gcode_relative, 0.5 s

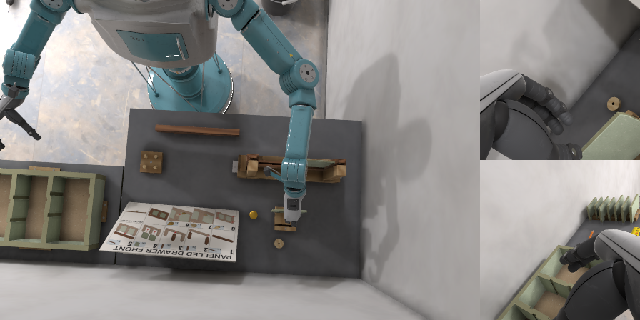R 486 -340 1165, 78 29 -55, 26 -96 -13, 96, tips 15 -12 123, 21 106 124, 4 106 125. L 642 477 981, 6 21 -98, -100 0 -6, 22, tips 15 -28 125, 24 -65 125, 6 -65 125. Base. Camera 637 298 2244, -12 0 -99, -5 100 0

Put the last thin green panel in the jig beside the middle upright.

T2 G91 G1 X0.2 Y-0.7 Z-36.1 A0.0 B0.0 C0.0 S22.0
